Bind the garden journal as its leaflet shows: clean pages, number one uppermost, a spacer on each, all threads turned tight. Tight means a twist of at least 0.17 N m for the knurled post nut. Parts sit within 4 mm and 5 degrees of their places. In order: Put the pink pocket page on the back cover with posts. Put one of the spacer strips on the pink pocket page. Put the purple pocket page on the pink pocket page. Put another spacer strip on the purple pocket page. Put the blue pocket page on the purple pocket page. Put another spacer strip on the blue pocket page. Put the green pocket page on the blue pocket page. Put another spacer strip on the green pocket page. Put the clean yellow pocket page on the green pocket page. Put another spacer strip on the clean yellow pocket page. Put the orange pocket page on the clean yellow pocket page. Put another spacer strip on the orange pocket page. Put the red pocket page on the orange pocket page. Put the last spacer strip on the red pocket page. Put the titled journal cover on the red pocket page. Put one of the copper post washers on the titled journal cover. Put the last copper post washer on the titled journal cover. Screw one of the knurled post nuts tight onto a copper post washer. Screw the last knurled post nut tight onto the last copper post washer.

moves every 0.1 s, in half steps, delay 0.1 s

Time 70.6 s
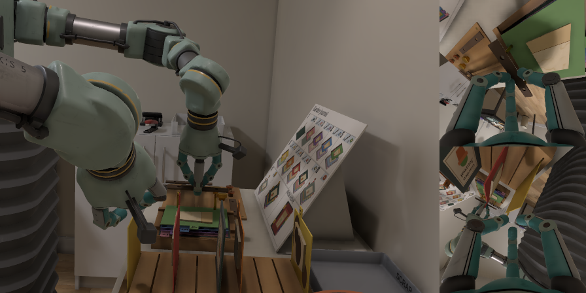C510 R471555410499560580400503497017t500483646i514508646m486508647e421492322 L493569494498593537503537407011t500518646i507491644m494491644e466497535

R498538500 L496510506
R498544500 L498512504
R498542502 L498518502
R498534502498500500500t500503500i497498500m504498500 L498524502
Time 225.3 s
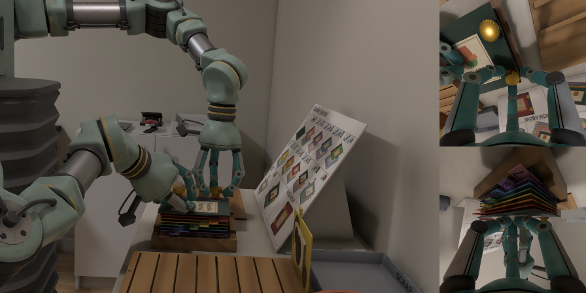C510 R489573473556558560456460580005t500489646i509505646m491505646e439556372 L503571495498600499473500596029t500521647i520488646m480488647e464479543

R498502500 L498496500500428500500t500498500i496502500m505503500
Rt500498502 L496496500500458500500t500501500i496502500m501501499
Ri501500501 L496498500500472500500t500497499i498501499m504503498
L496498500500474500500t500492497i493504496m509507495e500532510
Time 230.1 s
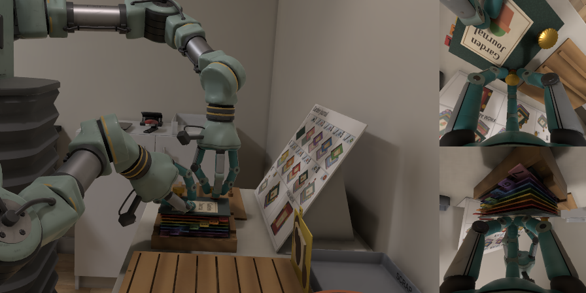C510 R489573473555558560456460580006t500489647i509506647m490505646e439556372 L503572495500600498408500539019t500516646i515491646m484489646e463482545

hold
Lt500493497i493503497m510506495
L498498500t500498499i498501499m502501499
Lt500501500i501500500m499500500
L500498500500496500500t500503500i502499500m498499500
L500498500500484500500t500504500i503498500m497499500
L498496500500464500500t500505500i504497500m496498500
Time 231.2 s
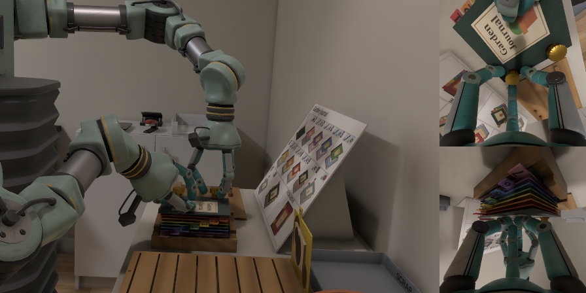C510 R489573473556558560456460580006t500489647i509506647m490505646e439556372 L503572495500600498400500496033t500524646i521488646m479487647e463482546

L498498500500366500500m499500500
L498498500500366500500
Rt500494502 L498498500500366500500
L498496500500366500500
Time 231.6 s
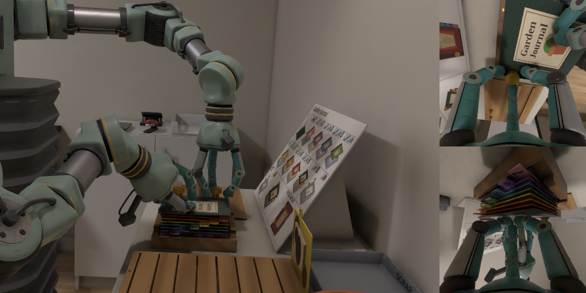C510 R489573473556558560456460580006t500489647i509506647m490505646e439556372 L503572495501600499433500425033t500524646i522488647m478487647e463484547

L498496500500368500500
R498500500 L498498500500368500500
L498498500500366500500
R498502498t500494503 L498498500502366500500
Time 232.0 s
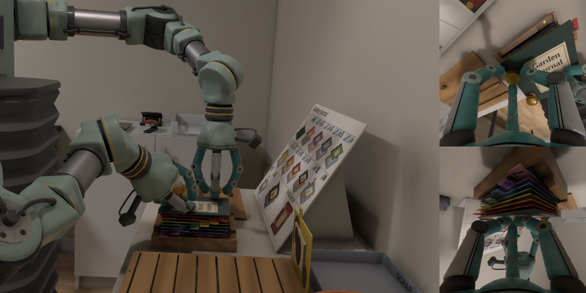C510 R489573473556558560456460580006t500489646i509506647m490505646e439556372 L503572495502600500506500400034t500524646i522488647m478487647e463486547

L498496500500366500500
R498502498 L498498500500366500500
L498498500500366500500
L498498500502366500500
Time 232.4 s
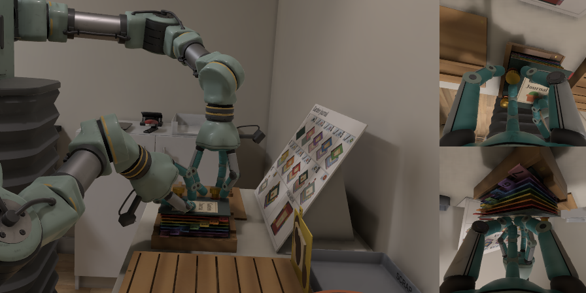C510 R489573473556558560456460580006t500489647i509506647m490505646e439556372 L503571495501600501576500435034t500524646i522488647m478487647e463489548

L498498500502366500500
L498498500500366500500
Rt500495502 L500496500500366500500
L498498500500366500500
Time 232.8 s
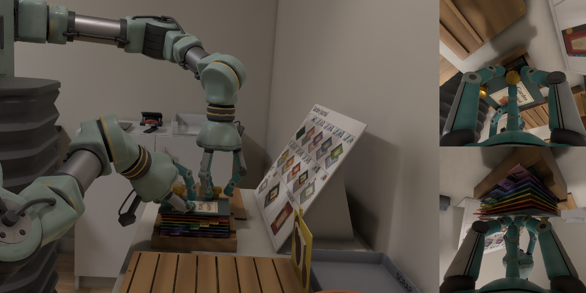C510 R489573473556558560456460580006t500489647i509506647m490505646e439556372 L503571495500600502600500510034t500524646i522488647m478487647e462493548

L498498500500366500500
L498498500500368500500e496536502
L498496500500368500500
L498498500500366500500
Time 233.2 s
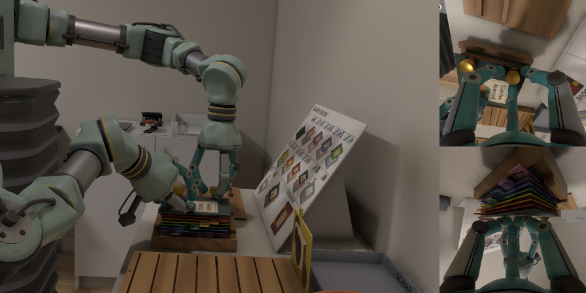C510 R489573473556558560456460580006t500489646i509506647m490505646e439556372 L503571495498600501562500578034t500524646i522488647m478487647e462497549

L500498500502366500500
L498498500502366500500t500497501i496502500m504502500
L500496500500366500500t500496501i495503500m505503500
L498498500500366500500t500496500i495503500
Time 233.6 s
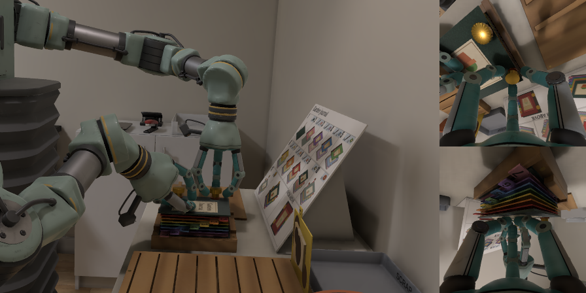C510 R489573473556558560456460580006t500489646i509506647m490505646e439556372 L503571495498600500487500599030t500523647i520489647m480488647e461503549

L498498500500366500500t500494500i495503500m505503500
L498498500500374500500t500494498i493504497m507504497
L498498500500412500500t500489495i486507492m513508493
L498500500500454500500t500487493i483509490m515510490
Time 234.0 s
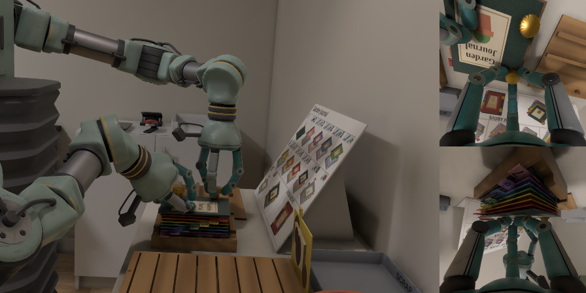C510 R489573473556558560456460580006t500489646i509506647m490505646e439556372 L503571495499600498422500562021t500519647i517491647m484491647e459509550

L498500500t500489495i485507492m513508493
L498500500500504500500t500490495
L498500500500546500500t500489495i485508492m513508493
L498500500500590500500
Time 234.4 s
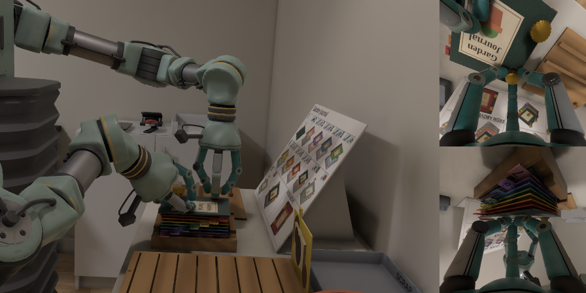C510 R489573473556558560456460580006t500489646i509506647m490505646e439556372 L503572495499600498416500554019t500518646i516491646m485491646e459510550

L498500500500622500500
L498500500500632500500
L498500500500636500500
L498500500500636500500i485509492m515507492
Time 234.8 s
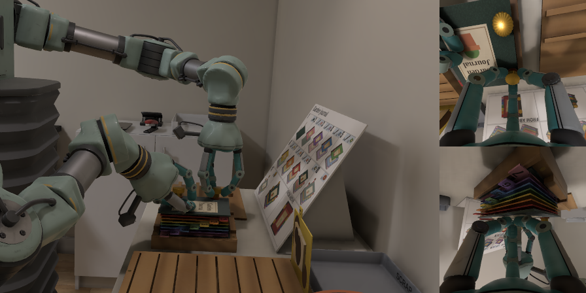C510 R489573473556558560456460580006t500489646i509506647m490505646e439556372 L503572495498600500470500595019t500518646i515491646m485492646e460506550

L498500500498638500500
L498500500498636500500
L498500500500636500500
L498500500500636500500
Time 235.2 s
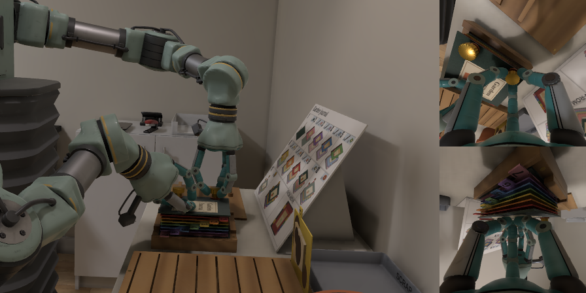C510 R489573473556558560456460580006t500489646i509506647m490505646e439556372 L503572495498600501549501587019t500517646i515491646m485491646e461500549

L498500500500638500500
L498500500500638500500
L498500500500638500500
L498500500500636500500i485510491
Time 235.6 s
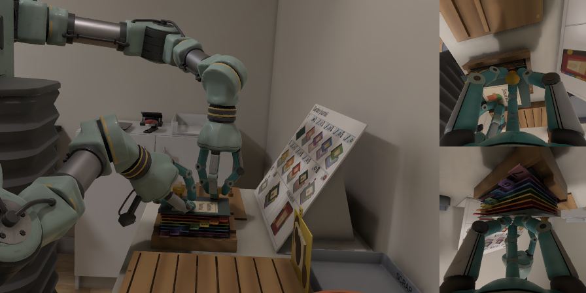C510 R489573473556558560456460580006t500489646i509506647m490505646e439556372 L503572495499600502597500524019t500517646i515491646m485491646e462495548

L498500500498636500500
L498500500498636500500
L498500502498638500500
Rt500495502 L498500500500638498500
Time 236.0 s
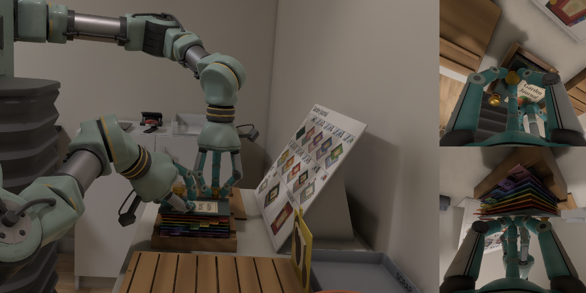C510 R489573473556558560456460580006t500489646i509506647m490505646e439556372 L503572495500600502584501446019t500517646i515491646m485491646e463491547

L498500500500638498500m516507492
L498500500500636498500t500488494
L498500500500636500500i486510491
L498500500500636500500
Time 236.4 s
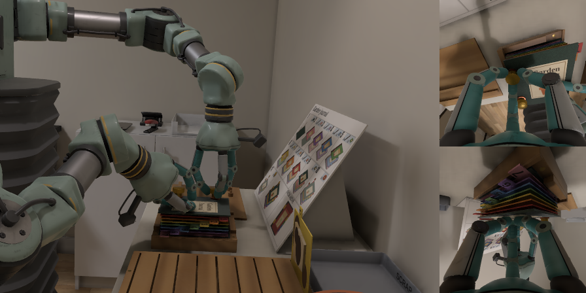C510 R489573473556558560456460580006t500489646i509506647m490505646e439556372 L503572495502600501518500402019t500517646i515491646m485491646e463488547

L498500500500638500500
L500500500500638500500i484511491m517508491
L500500500500638500500t500487494
L500500500500636500500i484511490m517508490
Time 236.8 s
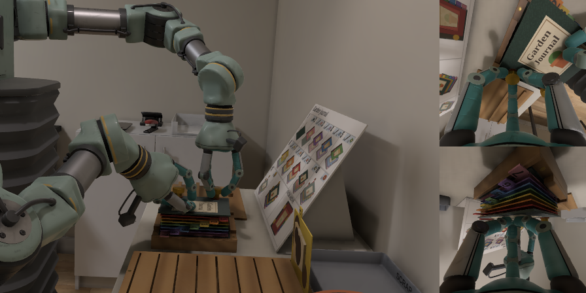C510 R489573473556558560456460580006t500489646i509506647m490505646e439556372 L503572495502600499440500420019t500517646i516491646m485491646e463485547

L500500500500636500500
L500500500498636500500
L500500500498638500500
L498500500500630500500
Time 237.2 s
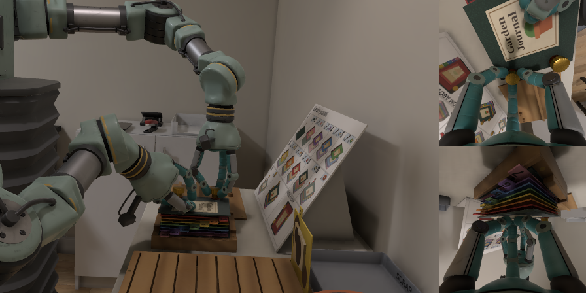C510 R489573473556558560456460580006t500489646i509506647m490505646e439556372 L503572495500600498401500488019t500517646i516492646m485491645e463483546

L498500498500592500500t500486493i483511490m517508491
L498500498500548500500
hold
hold
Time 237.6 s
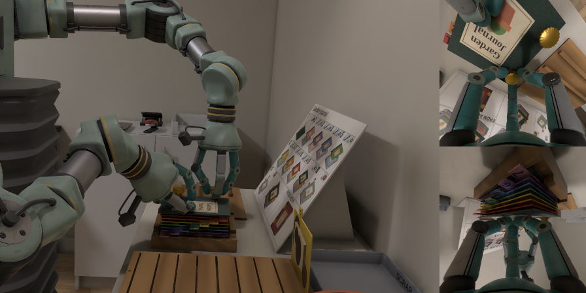C510 R489573473556558560456460580006t500489646i509506647m490505646e439556372 L503572495499600498408500538019t500517646i516492646m485491645e463482545

hold
L498498498t500489495i486509493m513507493
Rt500496502 Lt500496498i495503498m505502498
L498496498t500501500i501500500m499500500
L498496498500496500500t500502500i502499500m498499500
L498496500500484500500t500503500i503498500m498498500
L498496500500464500500t500504500i503498500m497498500
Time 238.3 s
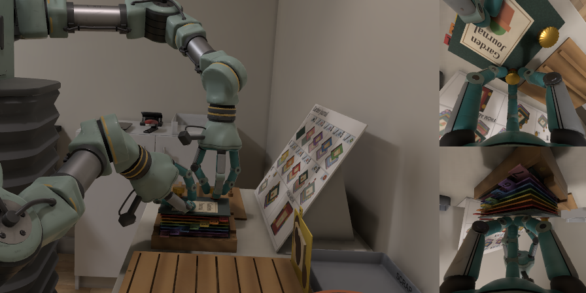C510 R489573473556558560456460580006t500490646i509506647m490505646e439556372 L503572495499600498407500538024t500520646i518491646m483490646e463482545

L498496500500430500500
Rt500495502 L496496500500398500500i502499500m497499500
L496498500500376500500t500502500i502499500m497499500
L496498500500368500500i502498500
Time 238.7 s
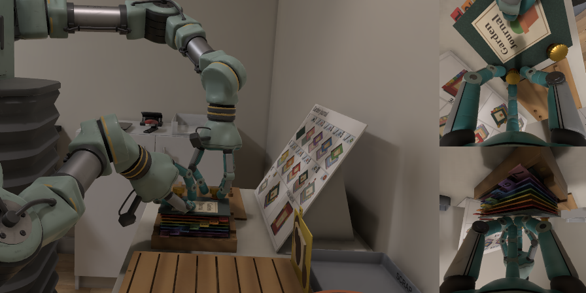C510 R489573473556558560456460580006t500490646i509506647m490505646e439556372 L503572495500600498400500495030t500523646i521489646m480488646e463482545

L498498500500366500500m498499501
L498498500502366500500t500501501
L498498500502366500500
L498498500502366500500
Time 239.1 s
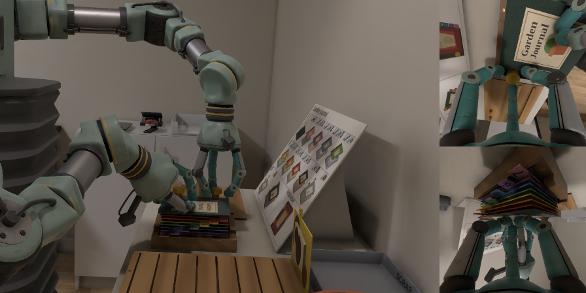C510 R489573473556558560456460580006t500489646i509506647m490505646e439556372 L503572495501600499434500425035t500525647i522487646m478487647e463484546

L498496500500366498500
L498496500500366498500
L498498500500366500500
L498498500500366500500
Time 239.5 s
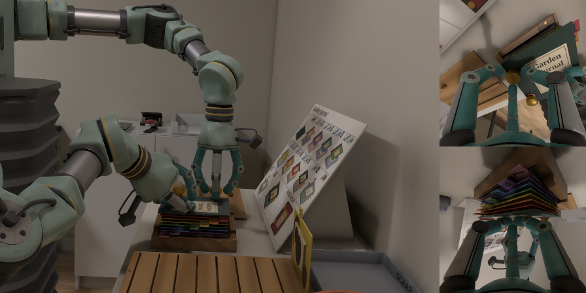C510 R489573473556558560456460580006t500489646i509506647m490505646e439556372 L503572495502600500508500400035t500525647i522487646m478487647e463486547

L498498500500366500500
L498496500500366500500
Rt500495503 L498498500500366500500e500530500
L498498500500366500500
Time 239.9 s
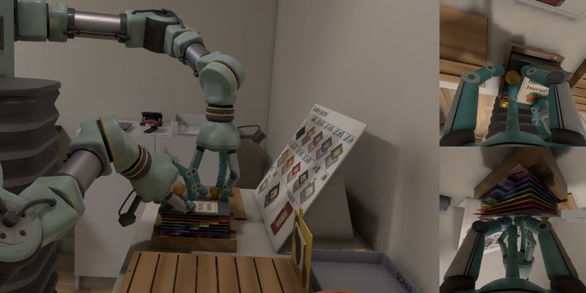C510 R489573473556558560456460580006t500489646i509506647m490505646e439556372 L503572495501600501577500436035t500525647i522487646m478487647e463489547

L498498500502366500500
L498496500502366500500
L498496500500368500500
L498498500500368500500
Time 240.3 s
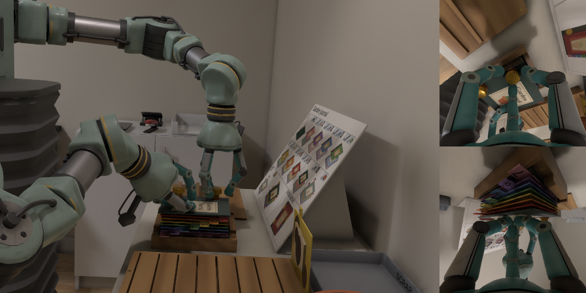C510 R489573473556558560456460580006t500489647i509506647m490505646e439557372 L503571495500600502599500511035t500525647i522487646m478487647e462493548

Rt500494501 L498498502500366500500
L498498502500366500500
L498498502500366500500
Rt500495502 L498498500500366500500
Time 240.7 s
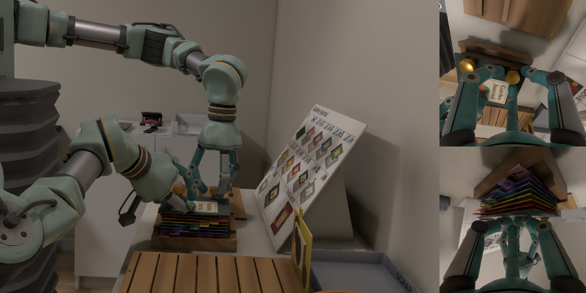C510 R489573473556558560456460580006t500489646i509506647m490505646e439557372 L503571495498600501562500579035t500525647i522487646m478487647e462497549

L498498500500366500500
L498498500500366500500t500495500i497502501m504502500
L498498500500366500500t500494500i492505501m505503500
L498496500500366500500t500494500i496502500
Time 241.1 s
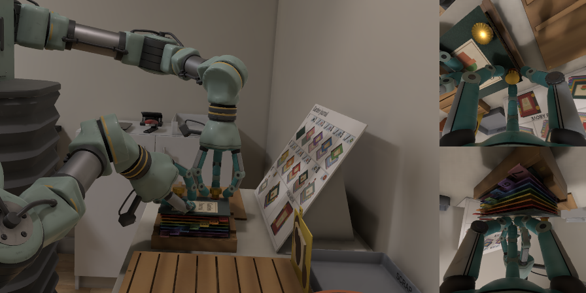C510 R489573473556558560456460580006t500489646i509506647m490505646e439557372 L503571495498600499486501599031t500523647i521488647m479488647e461502550

L498498500500366500500t500495500i494503500m505503500
Rt500496503 L498498500500374500500t500497499i496502498m503502499
L498498500500412500500t500493497i490506495m508505496
L498500500500454500500t500489494i485508491m513508492
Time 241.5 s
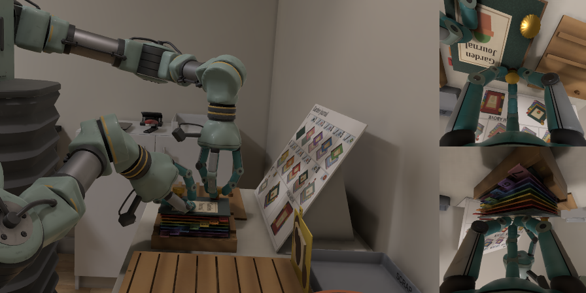C510 R489573473556558560456460580006t500489647i509506647m490505646e439557372 L503571495499600498421501561022t500519647i517491647m484490647e459508551

R498504500 L498500500t500494497i490504495m507504496
L498500500500504500500i491504496m506504497
R498502500 L498500500500546500500t500493497i490505495m507504496
Rt500495502 L498500500500590500500i489505495m509505496
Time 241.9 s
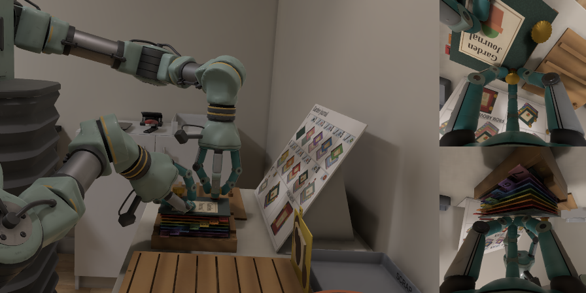C510 R489573473556557560456460580006t500490647i509506647m490505646e439557372 L503572495499600498415500553020t500518646i516491646m484491646e459509551

L500500500500622500500t500492496i489506494m510505495
L500500500500632500500i489507494
L498500500500636500500t500490495i487508493m512506494
L498500500500636500500t500488494i485510491m515507492
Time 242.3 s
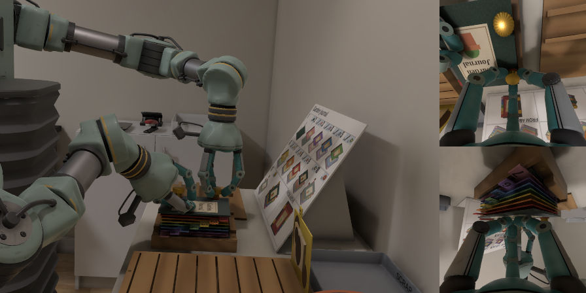C510 R489573473556558560456460580006t500489647i509506647m490505646e439557372 L503572495498600499469500595020t500518646i515491646m484492645e460505550

Rt500495501 L498500500500636500500t500486493i482511489m518509490
L498498500500636500500t500486493i482512489
L498498500500638500500t500485493i481512489m519509490
R498502500 L498498500500638500500
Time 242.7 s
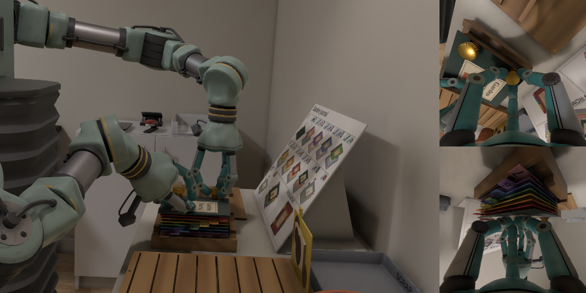C510 R489573473556558560456460580006t500489646i509506647m490505646e439557372 L503572495498600501548500588019t500517646i515491646m484492645e462500549

L498498500500638500500
L498498500500636500500
L498500500498636500500
L498500500498636500500
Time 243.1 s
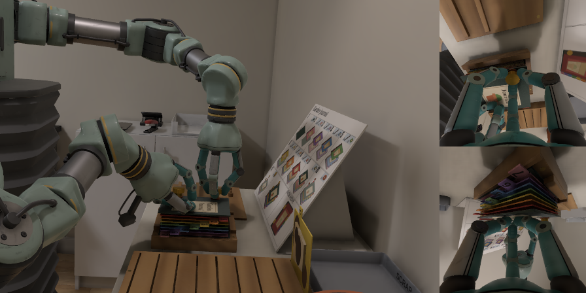C510 R489573473556558560456460580006t500489646i509506647m490505646e439557372 L503572495499600502597500525019t500517646i515491646m484491645e462495548

Rt500495503 L496498500500636500500
L496498500500638498500t500487493i483513489m518509490
L498500500500638500500
L498500502500638500500
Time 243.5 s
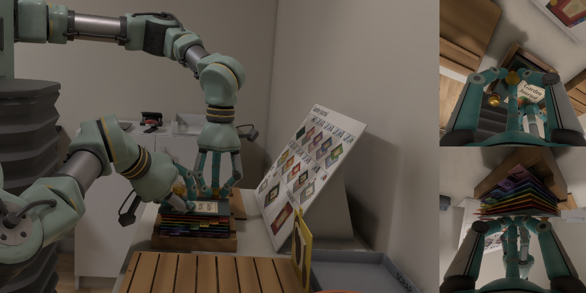C510 R489573473556558560456460580006t500489646i509506647m490505646e439557372 L503572495501600502584500446019t500517646i515491646m484491645e463491547

L498500502500636500500
L498498502500636500500
L498500502500636500500t500485493i481512489m519509490
L498500500500636500500
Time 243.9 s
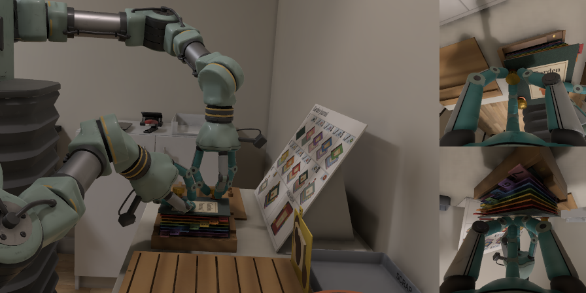C510 R489573473556558560456460580006t500489647i509506647m490505646e439557372 L503572495502600501519501402019t500517646i515491646m484492645e463487547

L498500500498636500500
L498500500498638500500
L498500502500638500500
L498500502500638500500
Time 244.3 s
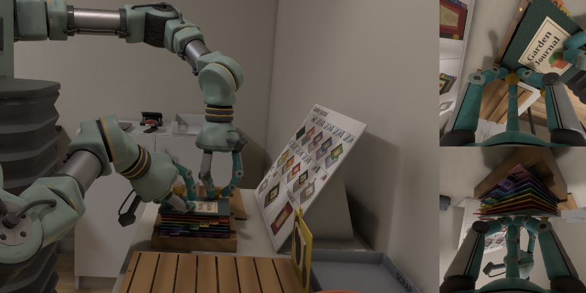C510 R489573473556558560456460580006t500489647i509506647m490505646e439557372 L503572495502600499441500419019t500517646i515491646m484491645e463485547

L498500500500636500500
Rt500495502 L500500500500636500500t500486493i482512489m518508490
L498500500500636500500
L498500500500630500500
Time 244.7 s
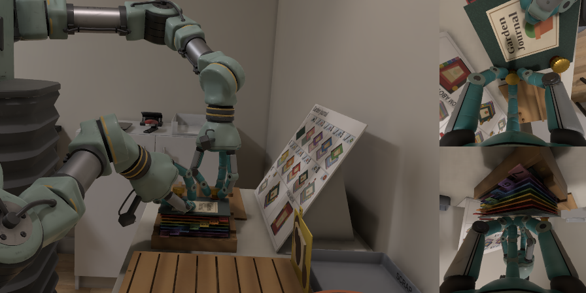C510 R489573473556558560456460580006t500489647i509506647m490505646e439557372 L503572495501600498401500488019t500517646i515491646m485491645e463483546

L498500500500592500500
L498500500500548500500
hold
hold
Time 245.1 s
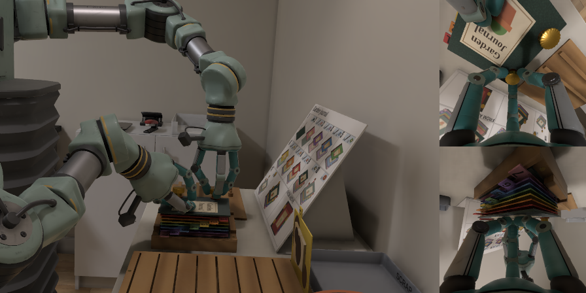C510 R489573473556558560456460580006t500489647i509506647m490505646e439557372 L503572495500600498407500537019t500517646i515491646m485491645e463482545

hold
L498498500t500489495i486509492m513506493
Lt500496499i495503498m505502498
L498496500t500501500i501500500m499500500
L498496500500498500500t500502500i502499500m498499500
L498496500500484500500t500503500i502499500m497498500
L498496500500464500500t500504500i503498500m497498500
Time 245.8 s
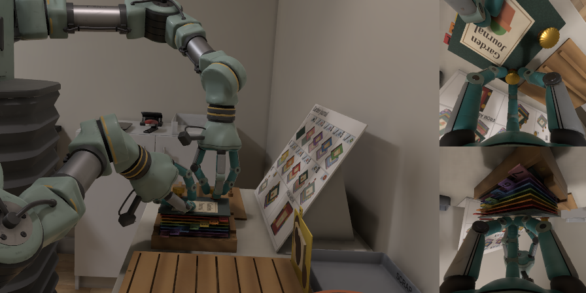C510 R489573473556558560456460580006t500489646i509506647m490505646e439557372 L503572495499600498407500537024t500520646i517490646m483490646e463482545

L498496500500430500500
L498498500500398500500t500503500i503498500m498499500
L498498500500378500500t500502500m498499500
L498498500500368500500t500502500i502499500m498499501
